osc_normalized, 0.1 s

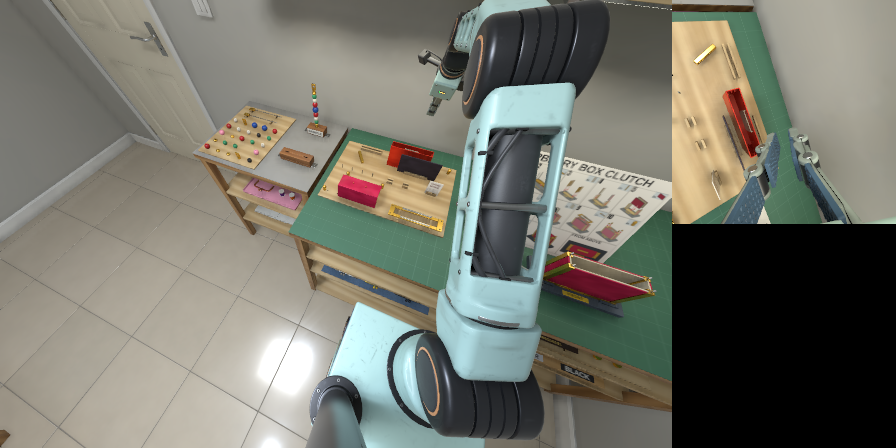R 770 158 286, 51 5 -86, 86 -3 51, 16. Base. Camera -18 163 720, 48 21 -85, 40 -91 0

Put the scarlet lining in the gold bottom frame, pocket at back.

[0.007, 0.013, -0.072, -0.019, 0.078, 0.012, 0.77, 0.000, 0.000, 0.000]
